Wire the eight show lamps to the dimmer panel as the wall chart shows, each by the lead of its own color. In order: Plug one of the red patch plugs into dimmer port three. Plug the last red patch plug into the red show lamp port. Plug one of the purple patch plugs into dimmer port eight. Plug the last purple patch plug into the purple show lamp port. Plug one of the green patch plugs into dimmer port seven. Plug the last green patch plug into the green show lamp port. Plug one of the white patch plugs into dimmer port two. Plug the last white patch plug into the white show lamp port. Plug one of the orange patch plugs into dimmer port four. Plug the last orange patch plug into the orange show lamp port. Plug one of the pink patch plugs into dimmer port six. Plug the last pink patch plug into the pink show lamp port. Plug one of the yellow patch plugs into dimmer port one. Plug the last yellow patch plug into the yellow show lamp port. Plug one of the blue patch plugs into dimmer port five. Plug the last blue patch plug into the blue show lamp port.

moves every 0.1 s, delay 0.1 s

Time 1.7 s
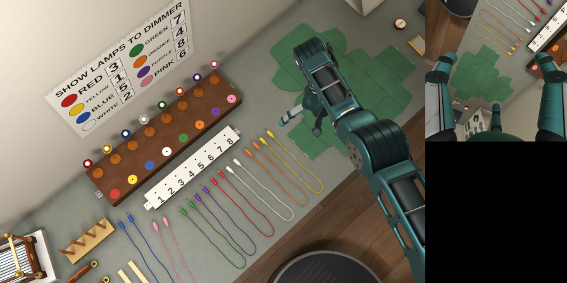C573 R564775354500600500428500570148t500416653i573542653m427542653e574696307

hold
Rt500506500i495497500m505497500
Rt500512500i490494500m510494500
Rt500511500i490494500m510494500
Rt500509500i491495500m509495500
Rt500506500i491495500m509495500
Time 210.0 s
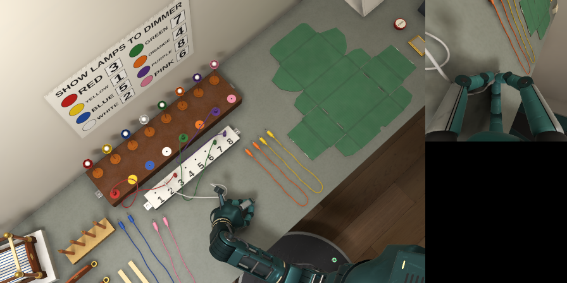C573 R527852307560565547579462451006t500487652i506503650m488507653e565817244

R490475506495492497500
R481468512491483495500
R475471517487475494500
R473480518486471493500t500504498m507496496
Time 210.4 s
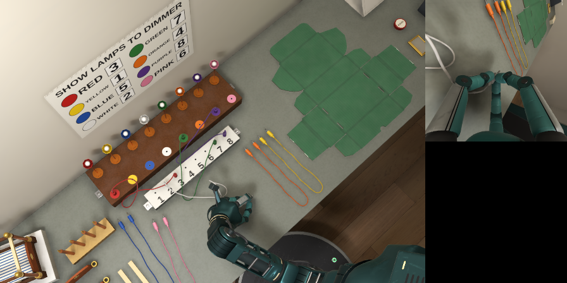C573 R523843309557566549582456463006t500487653i506503650m488507653e561817247

R473487518487468494500t500505498i499499500m508496496
R473491518489466497500t500506497i498499499m508495495
R475493517492466500500i497498498m509495495
R476495516494465502500t500507497i497498498m510494495
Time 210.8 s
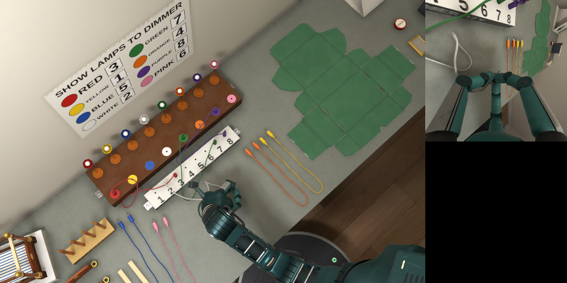C573 R511836317539571558584447510005t500487653i505503650m489507653e554815253

R477497515496465505500
R478500515498465508500
R479502514501466511500
R480504513504468513500t500506497i501500500m508495496
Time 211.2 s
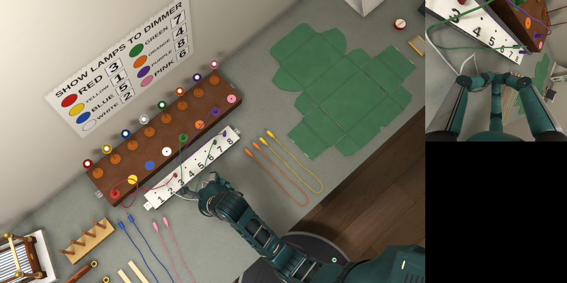C573 R500835323503576565571453552003t500487653i503502649m489506653e555815257

R481507512506470514500t500505497i501501501m507496496
R482511512506473514500t500503498i503502502m505497497
R484516510505480511500
R488520508503487508500
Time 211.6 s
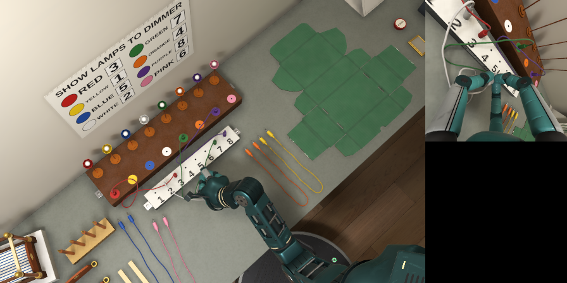C573 R491838328462569562552461576004t500487652i505503649m489506653e559816257

R493518504501493504500t500504498
R497513501
R499509500
R500508499
